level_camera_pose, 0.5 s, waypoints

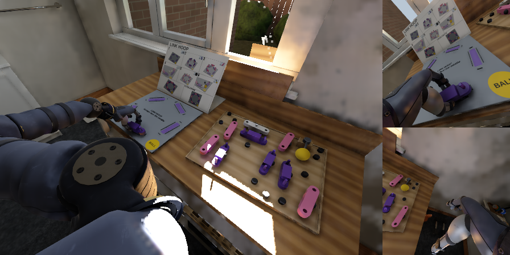R 427 221 90, 0 100 0, 83 0 56, 96, tips 15 -12 123, 21 106 124, 4 106 125, -13 107 122, -28 104 102. L -268 510 558, 11 99 10, -49 14 -86, 31, tips 15 -22 124, 24 -69 125, 7 -67 125, -10 -43 56, -22 -42 51. Head 56 43. Camera 1282, 0 69 73, 100 0 0
R607555272500600500583500556096t500500500i500500500m500500500r500500500l500500500 L433628389511599510451514414031t500500500i500500500m500500500r500500500l500500500 E500500

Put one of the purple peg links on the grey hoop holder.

L432628390508599507451510413016t501486497i499509498m500506498l501501501 E499500
